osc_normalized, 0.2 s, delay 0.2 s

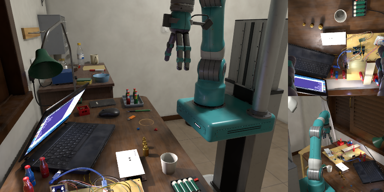R 339 238 353, 10 -2 -99, 5 100 -2, 106, tips 0 -63 122, 10 62 123, -10 62 123. Camera 567 754 448, -25 -91 -33, -96 27 -1

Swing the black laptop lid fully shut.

[0.253, -0.126, -0.054, -0.017, -0.084, -0.051, -1.00, 0.000, 0.000, 0.000, 0.000, 0.000, 0.000, 0.000, 0.000, 0.000]
